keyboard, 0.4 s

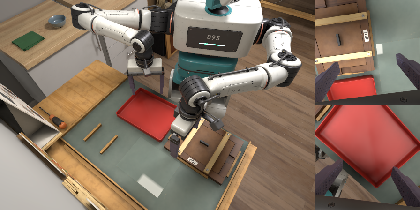R -60 680 576, 0 100 1, -100 0 -2, 110. L 81 640 319, 0 100 0, -59 0 -81, 128. Base. Camera 798, -2 81 59, 100 2 0

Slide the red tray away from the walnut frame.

R> a52 f28 w1 q38
